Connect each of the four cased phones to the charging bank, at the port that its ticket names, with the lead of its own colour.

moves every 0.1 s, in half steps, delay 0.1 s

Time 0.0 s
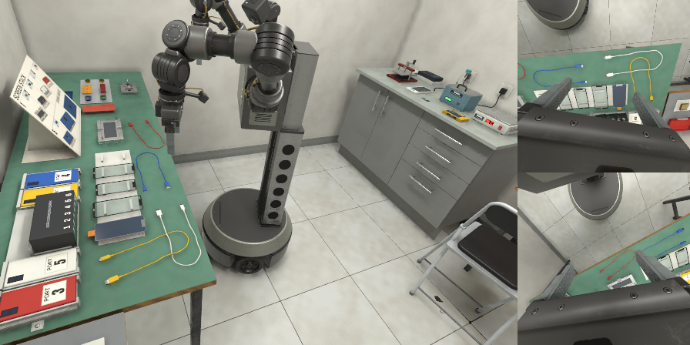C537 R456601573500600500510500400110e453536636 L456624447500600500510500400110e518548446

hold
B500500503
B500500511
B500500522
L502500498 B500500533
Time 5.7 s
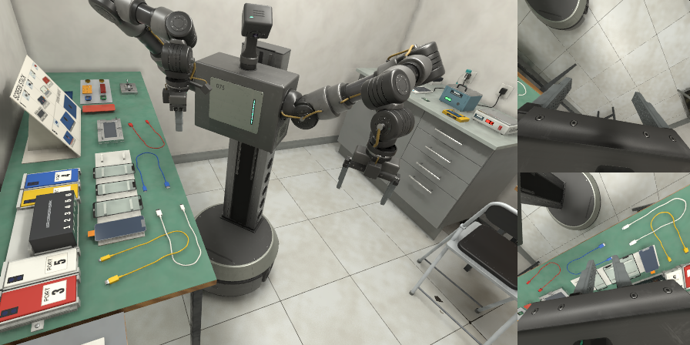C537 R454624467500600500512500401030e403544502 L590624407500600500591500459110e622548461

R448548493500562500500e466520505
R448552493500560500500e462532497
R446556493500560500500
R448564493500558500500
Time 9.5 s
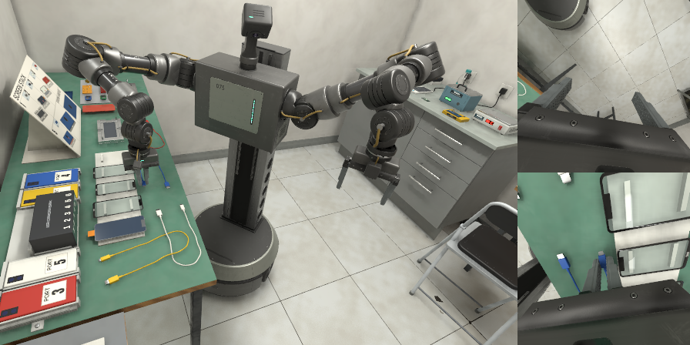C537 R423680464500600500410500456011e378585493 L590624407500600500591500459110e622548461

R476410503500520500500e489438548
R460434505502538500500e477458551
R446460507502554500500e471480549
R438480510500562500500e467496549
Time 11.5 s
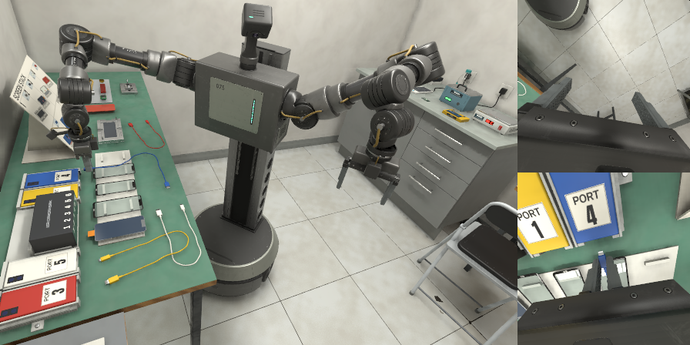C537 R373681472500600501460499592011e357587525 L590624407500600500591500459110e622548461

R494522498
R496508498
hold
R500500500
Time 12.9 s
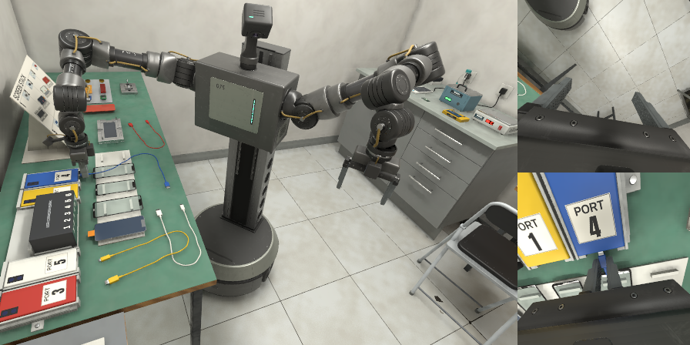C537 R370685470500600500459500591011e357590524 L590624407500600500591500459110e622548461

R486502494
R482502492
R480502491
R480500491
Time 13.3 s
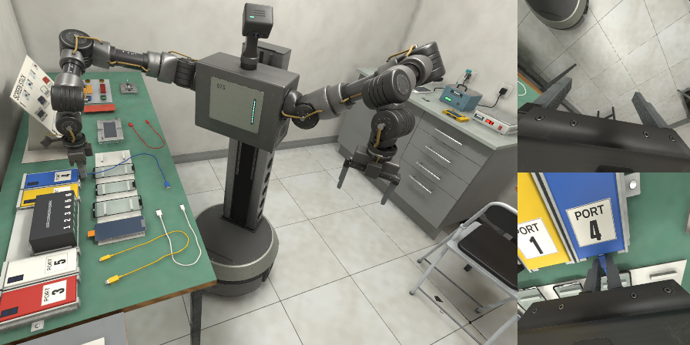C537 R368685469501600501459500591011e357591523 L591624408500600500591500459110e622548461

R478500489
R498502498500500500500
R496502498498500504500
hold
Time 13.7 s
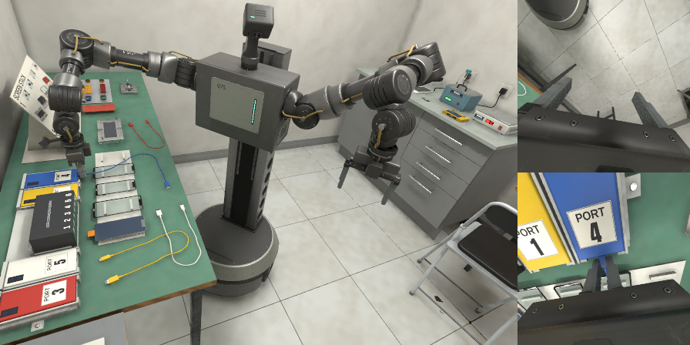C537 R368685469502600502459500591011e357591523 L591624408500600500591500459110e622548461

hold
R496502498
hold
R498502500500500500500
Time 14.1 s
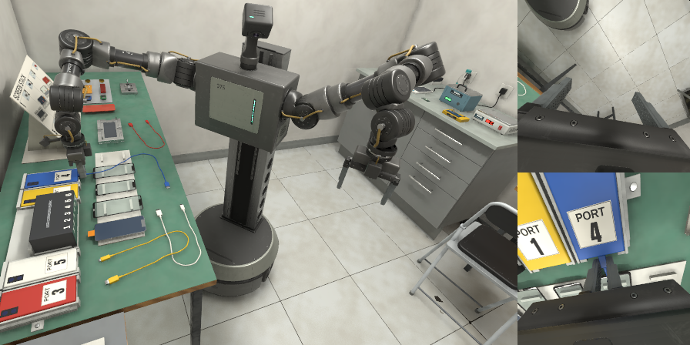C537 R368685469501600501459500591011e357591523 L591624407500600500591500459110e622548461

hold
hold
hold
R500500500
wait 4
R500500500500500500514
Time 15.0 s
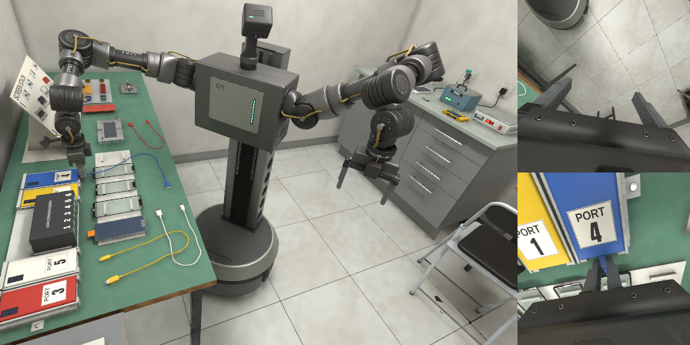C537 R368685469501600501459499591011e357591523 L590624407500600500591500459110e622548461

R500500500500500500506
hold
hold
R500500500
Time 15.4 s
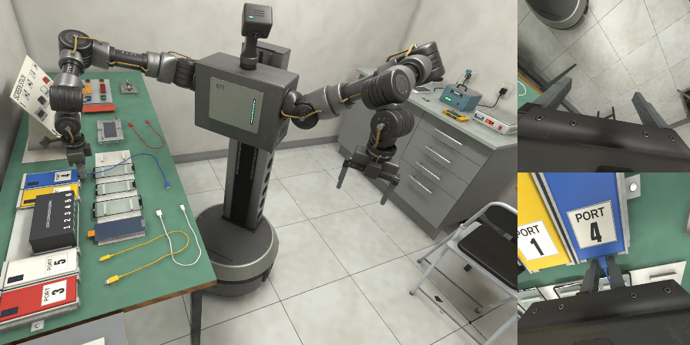C537 R368685469501600501459499591017e357591523 L590624407500600500591500459110e622548461

hold
R500492500
R498476500498502502500
R500454498498502502517
R502430500
R512416500500494500500
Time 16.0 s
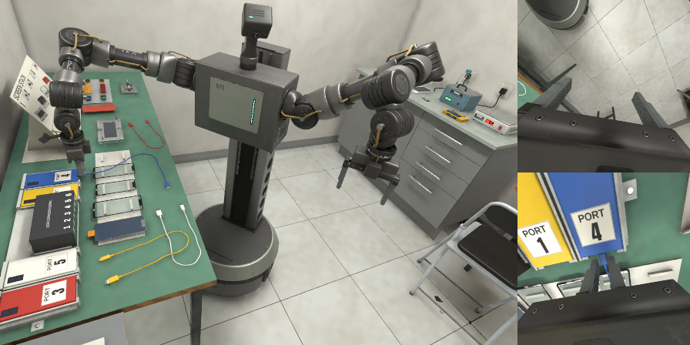C537 R368681469500600500460500592017e357588525 L590624407500600500591500459110e622548461

R524414503500486500500
R544432503500472500500
R564462506502460500500e516464490
R578488506502450500500
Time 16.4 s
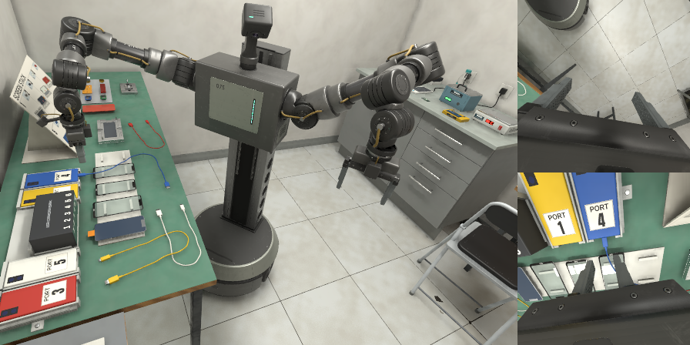C537 R373665469500600499451501587034e359580527 L590624407500600500591500459110e622548461

R584498506502446500500
R586502506500446500500
R586500506500446498500
R586500506500446498500
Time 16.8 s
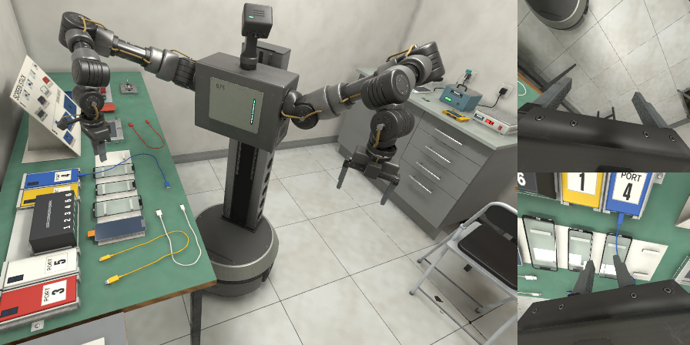C537 R389663470499600500424499565034e362576522 L590624407500600500591500459110e622548461

R584500506500446498500
R584504506500446500500e531482457
R582506504500448500500
R582510502500448500500
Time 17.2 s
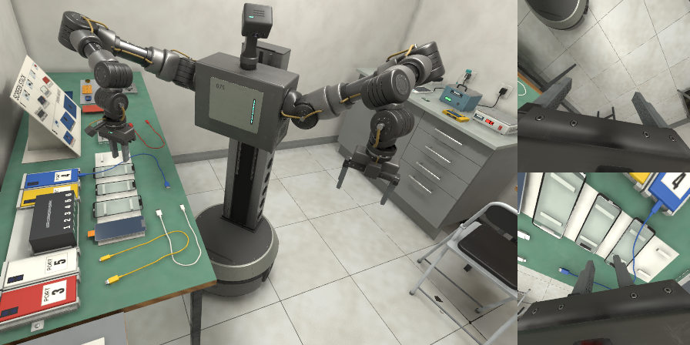C537 R406663471500600500405500532034e367573514 L590624407500600500591500459110e622548461

R582516504502448498500
R580524506502448498500
R580528506500448498500
R578536506500450500500
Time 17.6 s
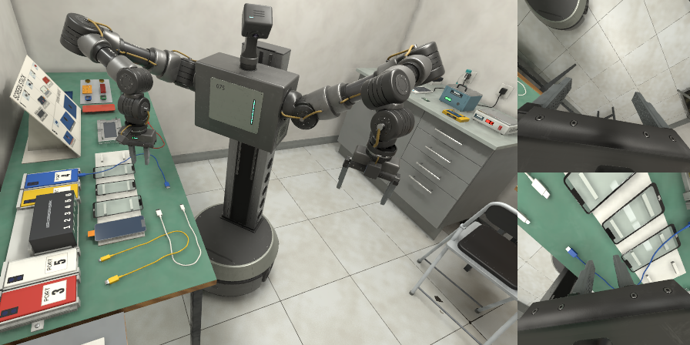C537 R422666472500600500400500496034e375573502 L590624407500600500591500459110e622548461

R574544506500454500500e554524429
R562546506500462498500e548524441
R546540503500472498500e537526455
R530530503500482498500
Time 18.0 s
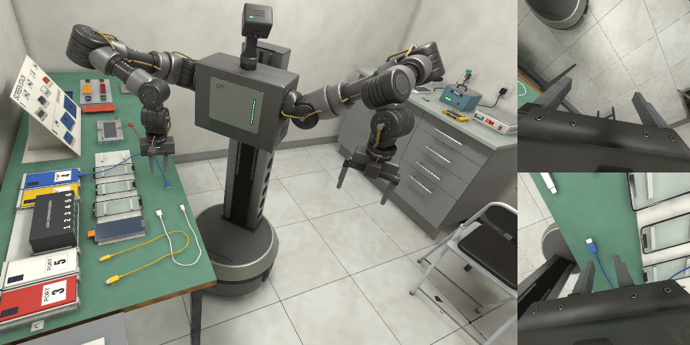C537 R437675473499600500406500465034e385577489 L591624407500600500591500459110e622548461

R518518500500488500500
R510510500
hold
hold
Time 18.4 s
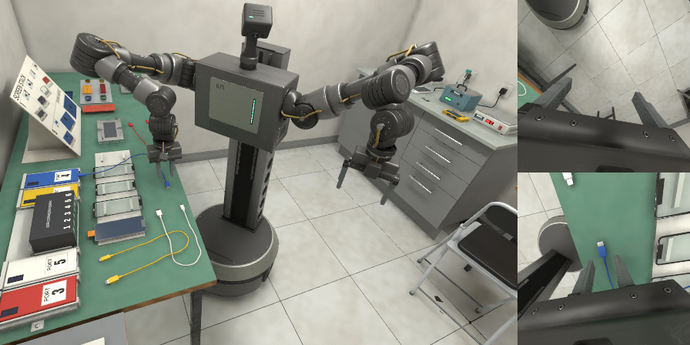C537 R441679473500600500410500456034e389580484 L590624407500600500591500459110e622548461

hold
hold
hold
R500510498
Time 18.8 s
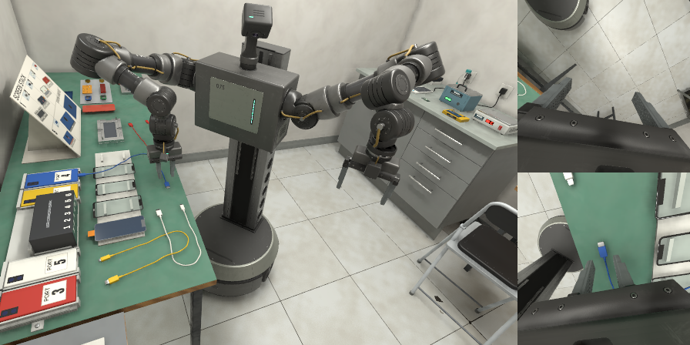C537 R441679473500600500410500456034e389580484 L590624407500600500591500459110e622548461

R502522496
R502534496
R502538498
R500534500
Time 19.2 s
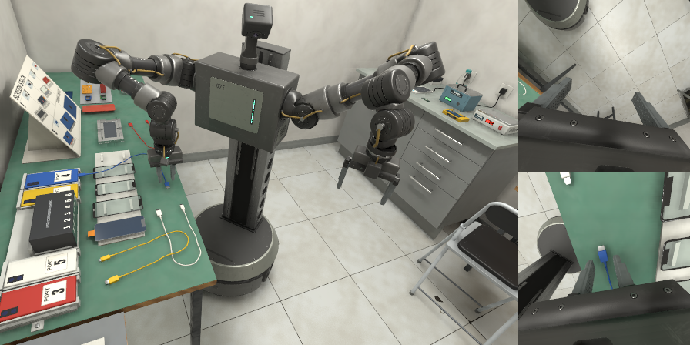C537 R442684472500600501410500456034e390584482 L590624407500600500591500459110e622548461

R500528500
R500520500
R502512500498498500466
hold
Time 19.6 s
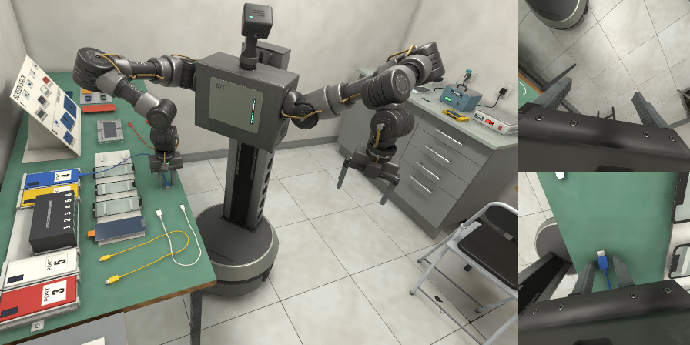C537 R442689472500600500410500456034e390589480 L590624407500600500591500459110e622548461

R500504500
hold
hold
hold
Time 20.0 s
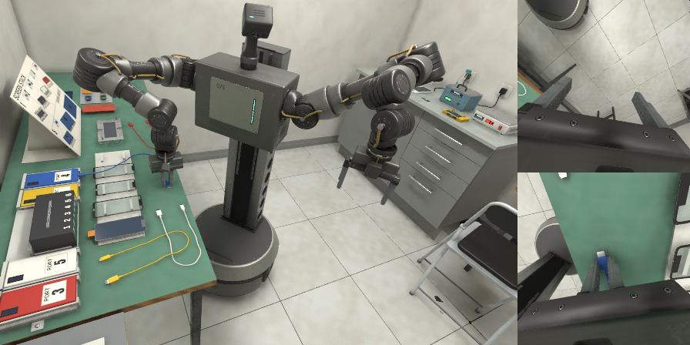C537 R442689472500600500411500455015e390590480 L591624407500600500591500459110e622548461

R498500498
R496486498
R498464498
R498434498
R496412496500502500500e495422534
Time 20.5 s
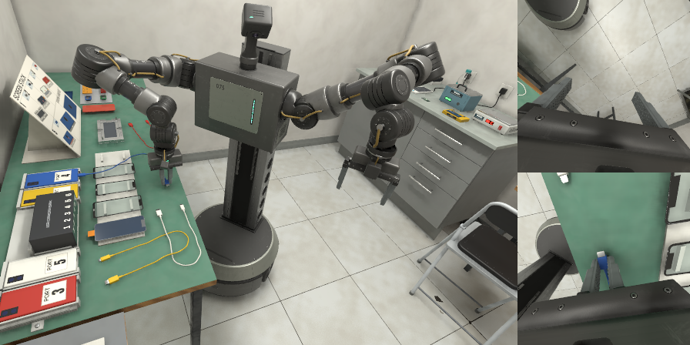C537 R442685472500600500411500455015e390587481 L590624407500600500591500459110e622548461

R486402488502512500500e489416546
R477410475502524500500e485430548
R461432457500540500500e481456542
R449460445500552500500e479482529
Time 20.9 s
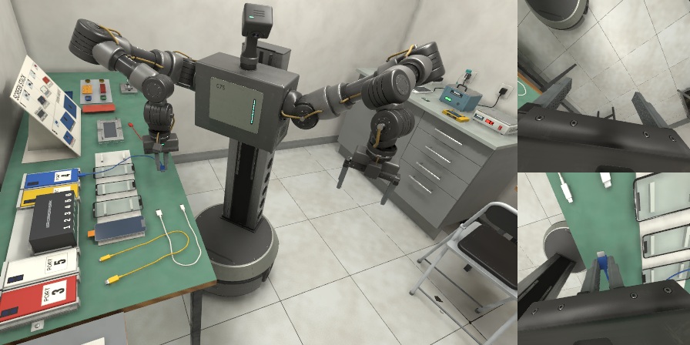C537 R438666468500600500406500465015e388572489 L591624407500600500591500459110e622548461

R444482436500558500500e482500516
R446492433500560500500e488508506
R446498435500560500500e492512500
R446500437500558500500
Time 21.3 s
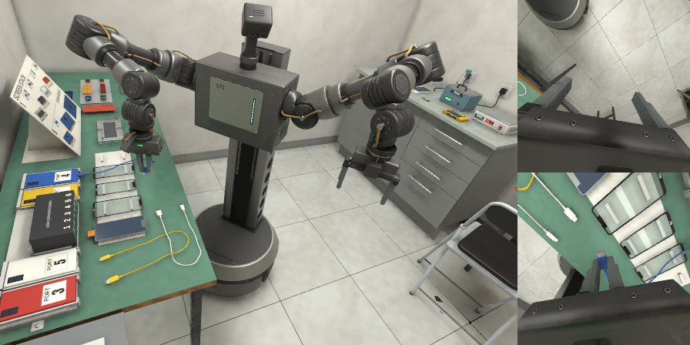C537 R428663456500600501400500505015e384570493 L590624407500600500591500459110e622548461

R446500437498560502500
R446502437498560502500
R446504435500560502500
R446502433500558500500
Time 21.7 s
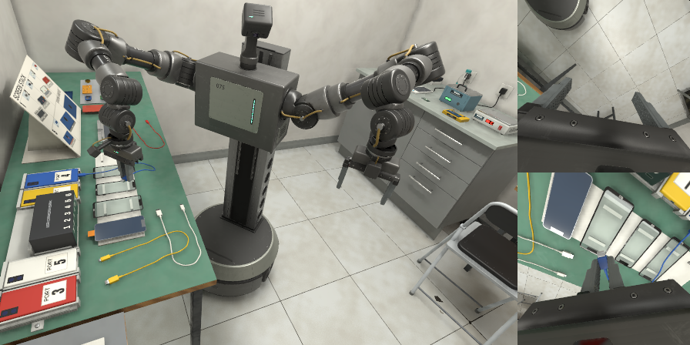C537 R416663443500600500411500545015e384574492 L590624407500600500591500459110e622548461

R446502435500558502500
R446502437498560502500e525506477
R446508439498560502500e531504473
R448514441498556502500e529516471
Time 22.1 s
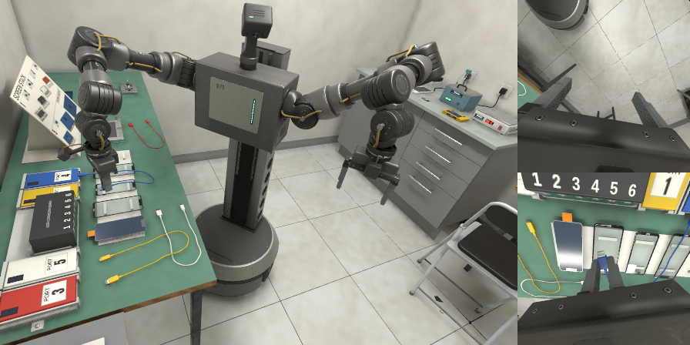C537 R405663430500600501437500577015e387577487 L590624407500600500591500459110e622548461

R455540453500542500500e519538468
R467568467500526500500
R478576481498514502500
R486564492498504502500
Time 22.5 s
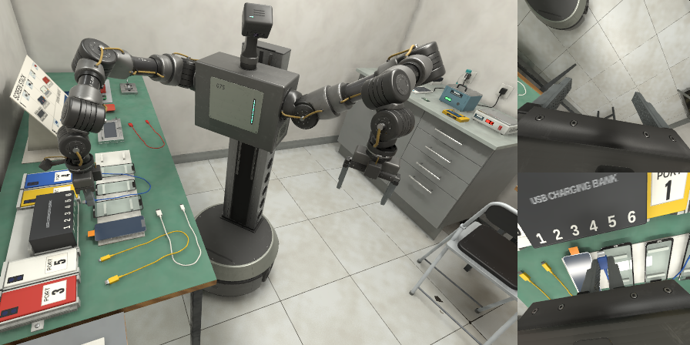C537 R397672422500600501459499591015e391583481 L590624407500600500591500459110e622548461

R490542496
R492524498
R494512498
hold
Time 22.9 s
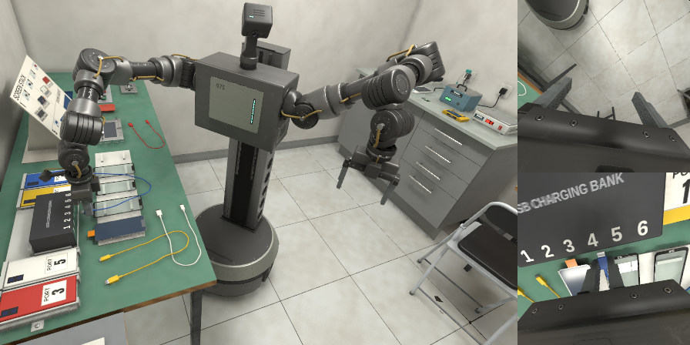C537 R395680421500600500460500592015e391590479 L590624407500600500591500459110e622548461

R500500500
hold
hold
hold
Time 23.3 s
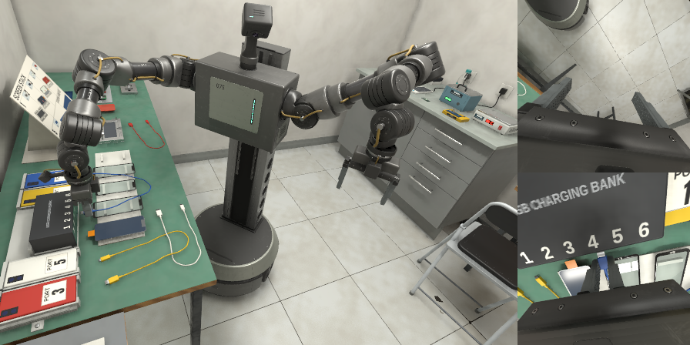C537 R395680421500600500460500592015e391590479 L590624407500600500591500459110e622548461

hold
R496500498
R492502494
R490502494
R490502494
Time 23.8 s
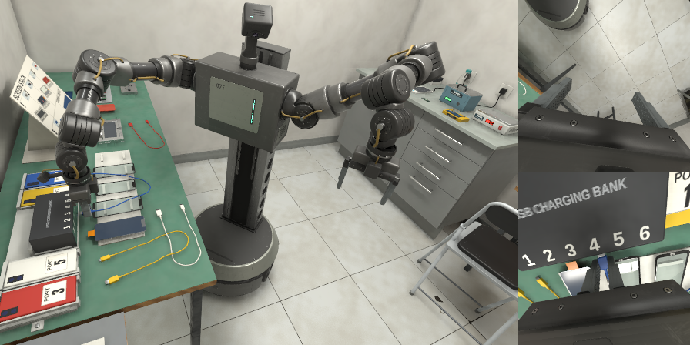C537 R394681420500600500460500592015e391590479 L590624407500600500591500459110e622548461

R490500496
R490500496
R488500496
R488500496
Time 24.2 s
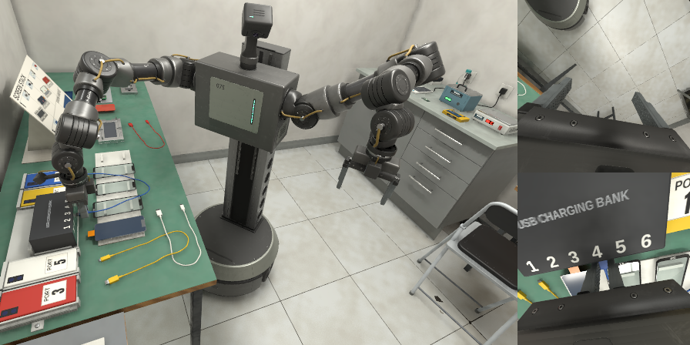C537 R392681419500600500460500591015e392591478 L590624407500600500591500459110e622548461

R486500496
R484500494
R482498492
R480498491
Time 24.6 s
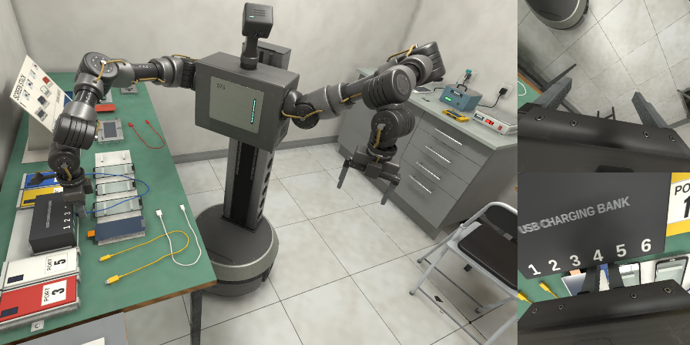C537 R391681418501600501459500591015e393592478 L591624408500600500591500459110e622548461

R480498491
R480498489
R476498489
R496502498500500502500
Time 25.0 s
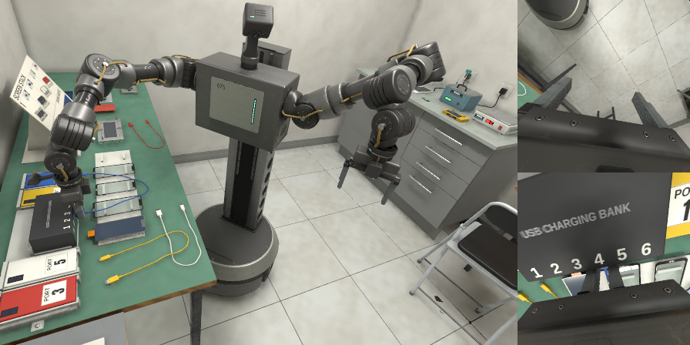C537 R390681418502600502459499591015e394593477 L591624408500600500591500459110e622548461

R496500498498500504500
R496500498498500502500
hold
hold
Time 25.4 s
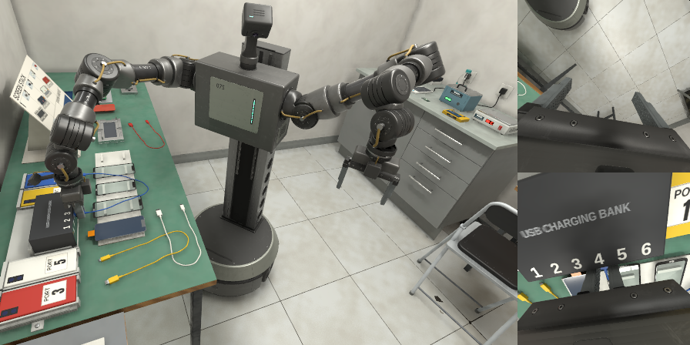C537 R390681418501600501459499591015e393592477 L590624407500600500591500459110e622548461

hold
R498500500500500500500
hold
hold
hold
R500500500
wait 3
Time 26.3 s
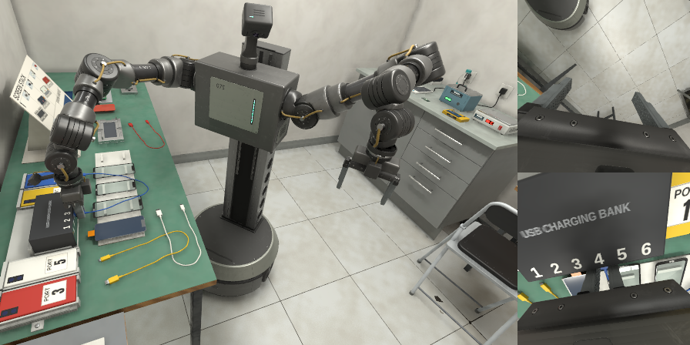C537 R390681418501600501459499591015e393592477 L590624407500600500591500459110e622548461

R500500500500500500515
R500500500500500500503
hold
R500490500498500502500
R500478500
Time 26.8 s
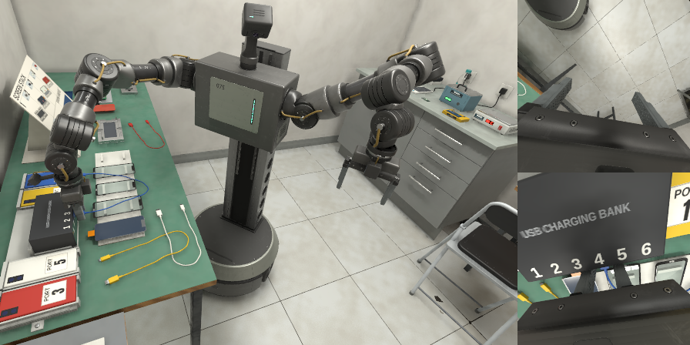C537 R390681418501600501460499591027e393592477 L590624407500600500591500459110e622548461

R500458506498500502500
R502444518498500502512
R497434532
R495434542
